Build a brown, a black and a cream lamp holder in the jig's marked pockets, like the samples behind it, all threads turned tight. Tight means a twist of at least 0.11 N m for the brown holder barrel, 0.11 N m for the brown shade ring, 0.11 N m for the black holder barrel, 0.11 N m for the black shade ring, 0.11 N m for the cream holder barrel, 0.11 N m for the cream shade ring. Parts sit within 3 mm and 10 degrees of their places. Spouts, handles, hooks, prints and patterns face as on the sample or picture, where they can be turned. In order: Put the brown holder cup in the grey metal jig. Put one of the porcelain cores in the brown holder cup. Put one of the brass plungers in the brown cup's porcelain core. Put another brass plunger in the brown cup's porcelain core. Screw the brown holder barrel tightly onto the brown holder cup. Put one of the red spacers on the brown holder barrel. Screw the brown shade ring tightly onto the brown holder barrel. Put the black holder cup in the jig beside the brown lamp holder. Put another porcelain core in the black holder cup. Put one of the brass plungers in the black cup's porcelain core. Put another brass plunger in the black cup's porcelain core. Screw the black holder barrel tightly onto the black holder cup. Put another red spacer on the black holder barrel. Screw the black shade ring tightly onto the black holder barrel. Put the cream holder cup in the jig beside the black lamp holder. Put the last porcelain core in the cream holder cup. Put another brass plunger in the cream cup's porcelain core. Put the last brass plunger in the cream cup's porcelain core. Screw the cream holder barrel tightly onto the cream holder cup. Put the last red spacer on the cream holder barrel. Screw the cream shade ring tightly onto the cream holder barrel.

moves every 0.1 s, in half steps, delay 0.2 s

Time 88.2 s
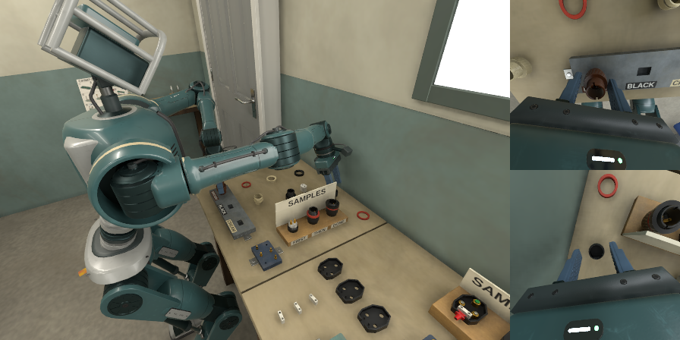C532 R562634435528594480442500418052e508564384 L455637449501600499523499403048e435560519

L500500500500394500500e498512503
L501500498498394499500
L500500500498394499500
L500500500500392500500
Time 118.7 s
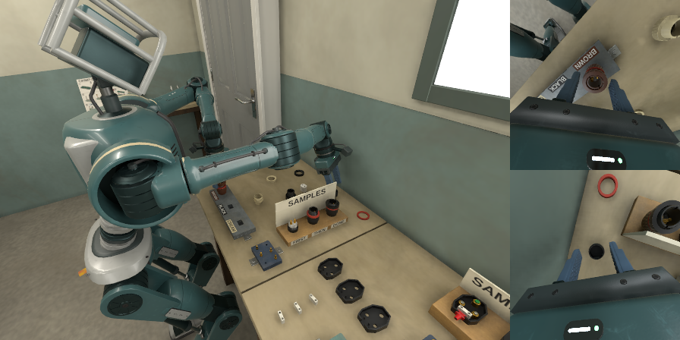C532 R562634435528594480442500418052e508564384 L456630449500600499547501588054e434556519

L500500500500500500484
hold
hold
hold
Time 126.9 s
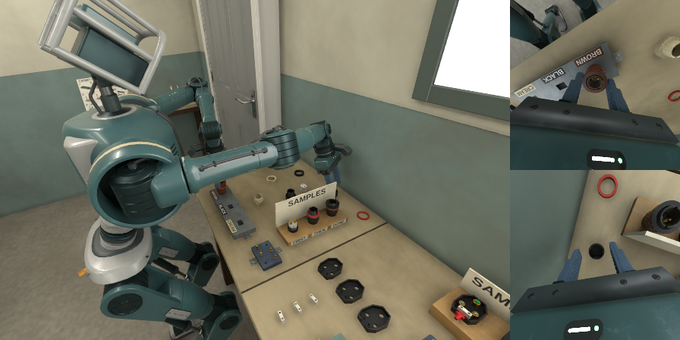C532 R562634435528594480442500418052e508564384 L456631449500600499535501594043e434556519

L500502500500606500500
L500502500500608500500
L500502500500606500500e505490496
L500502500500606500500
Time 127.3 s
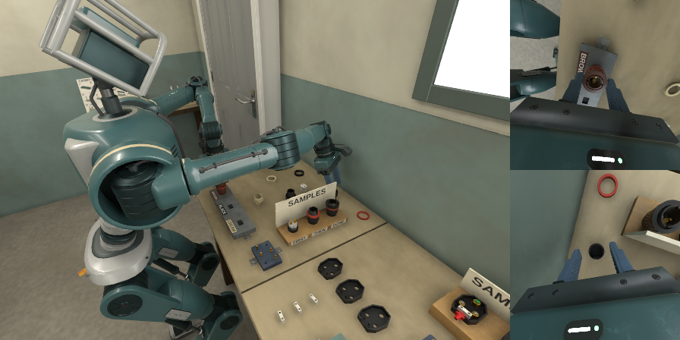C532 R562634435528594480442500418052e508564384 L456631449499600499592501539043e434555518

L500502500500606500500
L502502501498606499500
L502502501498606499500e499492497
L500502500500606500500
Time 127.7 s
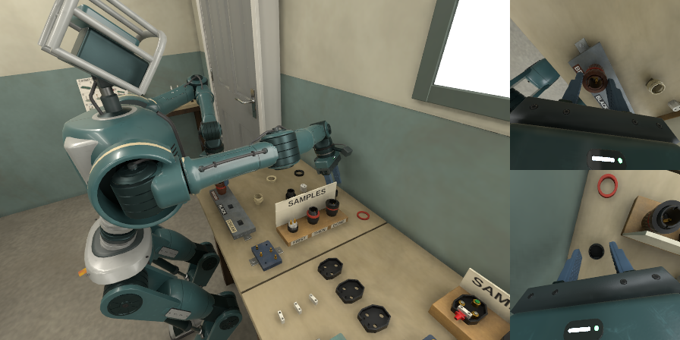C532 R562634435528594480442500418052e508564384 L456631449500600500592500460043e435554518

L500500500500606500500
L500500500500606500500e502490497
L500502500500606500500
L500502500500606500500
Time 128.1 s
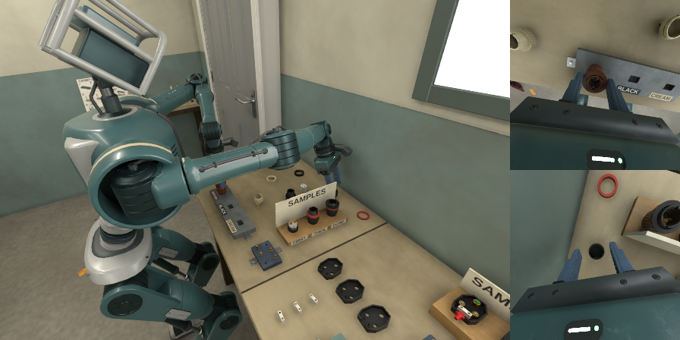C532 R562634435528594480442500418052e508564384 L456631449500600499534499406043e435552518

L500502500500606500500
L500502500499608502500e500492500
L500502500499608502500
L500502500500600500500
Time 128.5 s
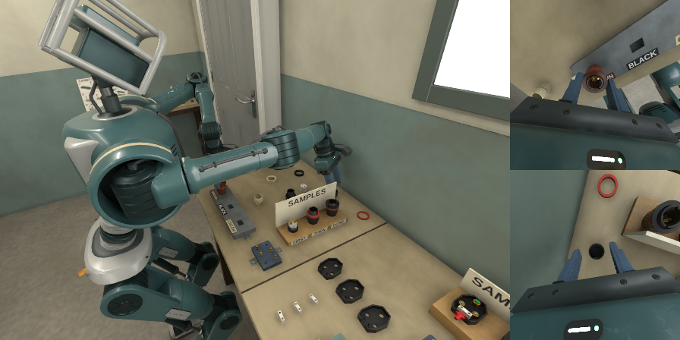C532 R562634435528594480442500418052e508564384 L456631449501600500455500411043e435551517

L500502500500562500500
hold
hold
hold
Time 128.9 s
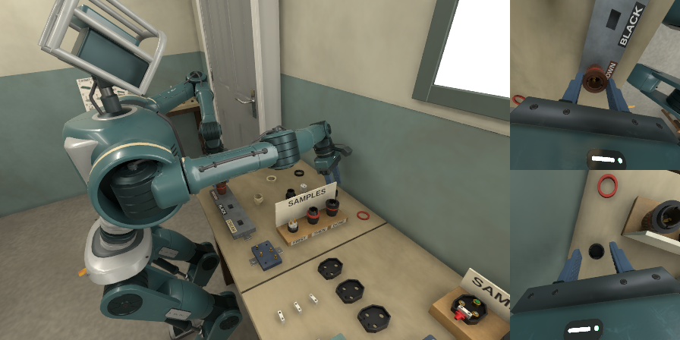C532 R562634435528594480442500418052e508564384 L456631449500600499413500450043e435550517

L500500500500500500510
hold
hold
hold
L500500500500474500500
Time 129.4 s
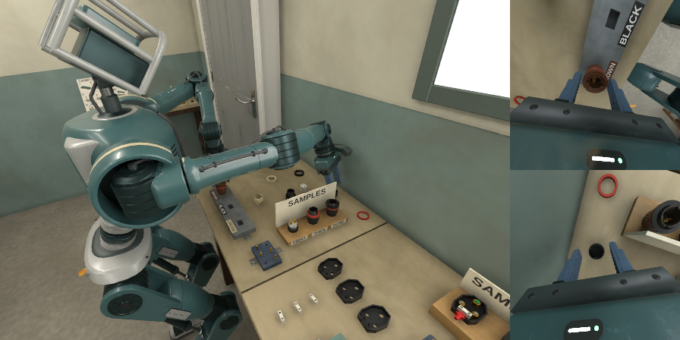C532 R562634435528594480442500418052e508564384 L456631449500600499413500451053e435550517

L500500500500432500500e500498500
L500500500500404500500
L500500500500396500500
L500500500500394500500
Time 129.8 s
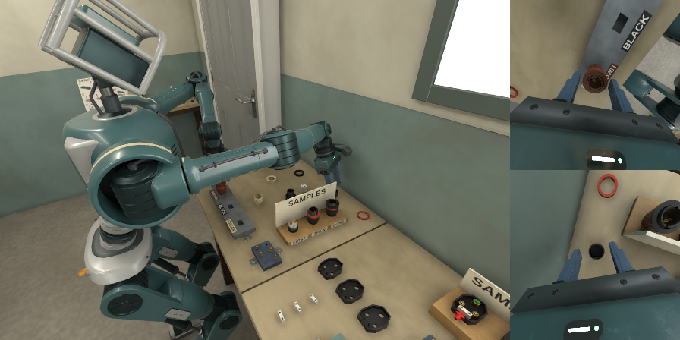C532 R562634435528594480442500418052e508564384 L456631449500600499428500431053e435550517

L500500500501392498500e500504504
L500500500501392498500
L500502500500394500500
L500502500500394500500e499504502
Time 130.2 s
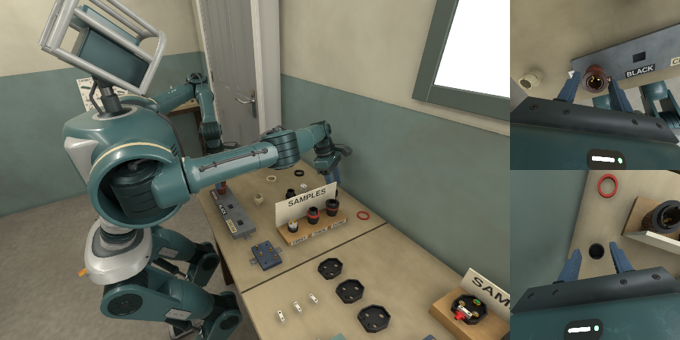C532 R562634435528594480442500418052e508564384 L456631449500600499500499400053e435552517

L500500500501394498500
L500498500501394498500
L500498500498394499500
L500500500498394499500e498504503
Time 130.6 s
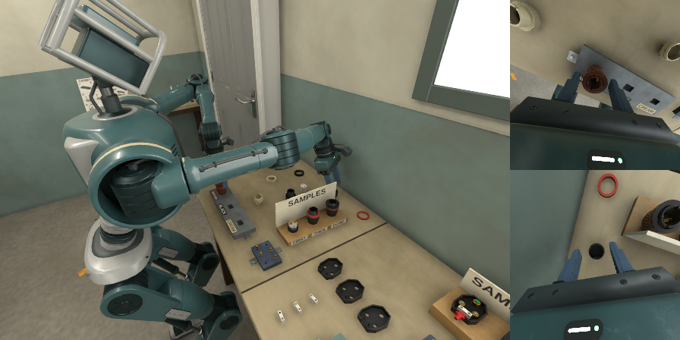C532 R562634435528594480442500418052e508564384 L456631449500600500573500431053e435553518

L500502500500394500500
L500502500500394500500
L500500500500392500500
L500498500500392500500e497504501
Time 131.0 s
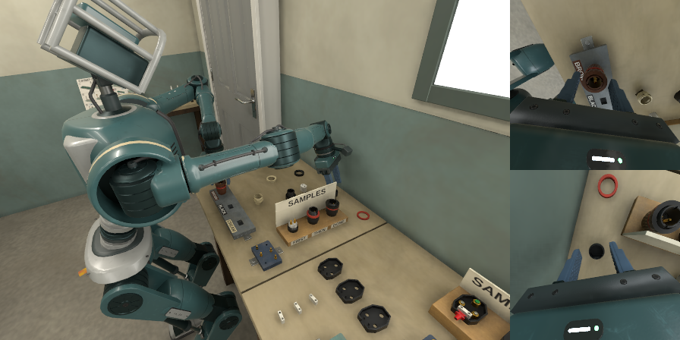C532 R562634435528594480442500418052e508564384 L456631449500600500600500505053e435555518

L500500500501394498500
L500500500500394500500
L500500500500394500500
L500500500500394500500e501506498
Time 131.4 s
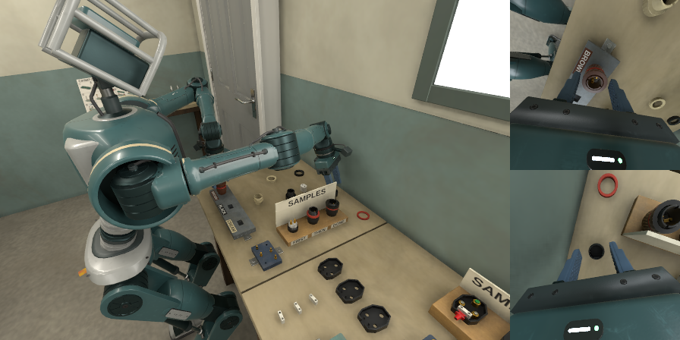C532 R562634435528594480442500418052e508564384 L456631449500600500565500576053e434556519

L500500500500394500500
L500500500500392500500
L500500500500394500500
L500500500501394498500e501506498
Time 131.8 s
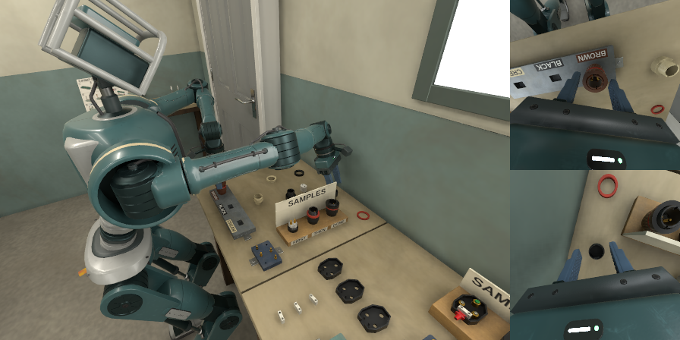C532 R562634435528594480442500418052e508564384 L456631449500600499489501599053e434558519

L500500500501394498500
L500500500500394500500e498502503
L500500500500394500500
L500500500500418500500
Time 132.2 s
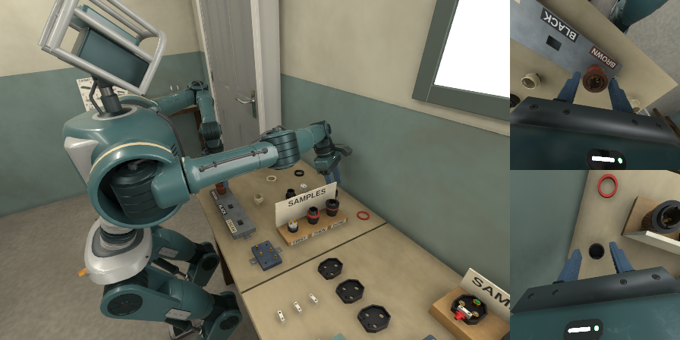C532 R562634435528594480442500418052e508564384 L456631449501600499421501561053e434560520

L498502499500462500500
L500500500
L500500500500500500500
L500500500500500500486
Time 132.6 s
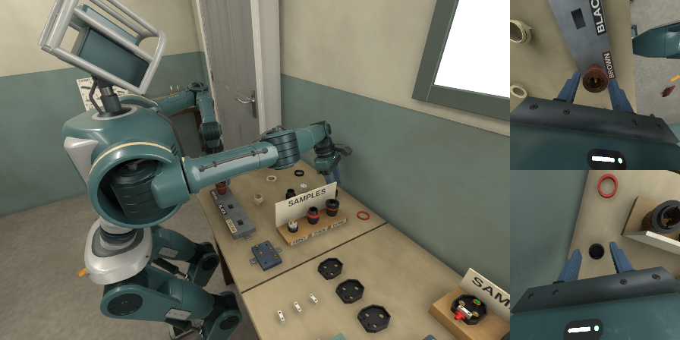C532 R562634435528594480442500418052e508564384 L456631449500600499400500507053e434562520

L500500500
hold
hold
L500500500500524500500
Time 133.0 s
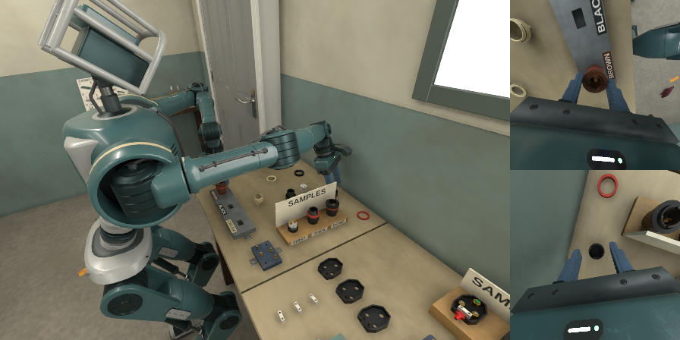C532 R562634435528594480442500418052e508564384 L456631449500600499400500507042e434562520

L500500500500568500500
L500500500500598500500e502490497
L500500500500604500500
L500500500500606500500
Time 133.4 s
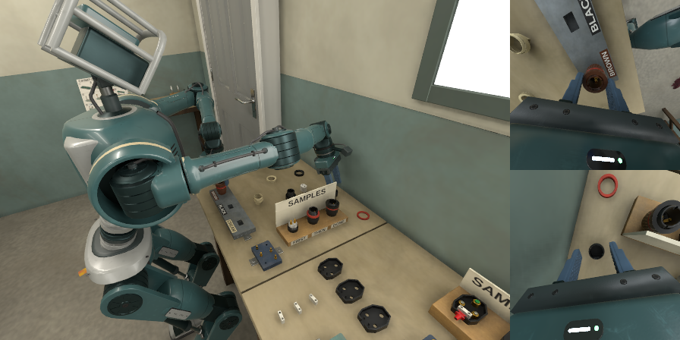C532 R562634435528594480442500418052e508564384 L456631449500600499405501531042e434561520

L500500500500606500500e503488495
L500500500500608500500
L500500500502608501500
L500500500502606501500e505492496
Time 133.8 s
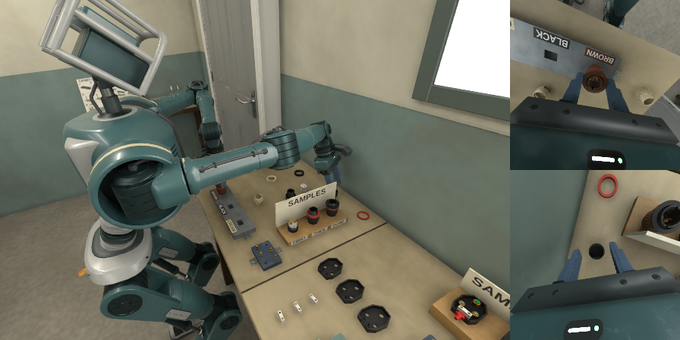C532 R562634435528594480442500418052e508564384 L456631449500600499456501590042e434559519

L499500502499606502500
L499500502499606502500e500486500
L500500500500606500500
L500500500500606500500
